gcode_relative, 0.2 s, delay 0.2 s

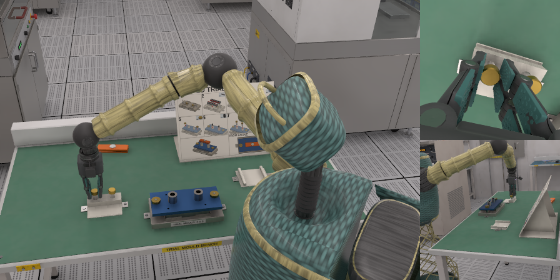R 823 -118 62, -1 1 -100, -74 -67 0, 23. Base. Camera -134 755 1122, 41 -72 -56, -86 -51 3

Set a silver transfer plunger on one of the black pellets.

G91 G1 X-0.9 Y0.1 Z18.3 A0.0 B0.0 C0.0 S0.4
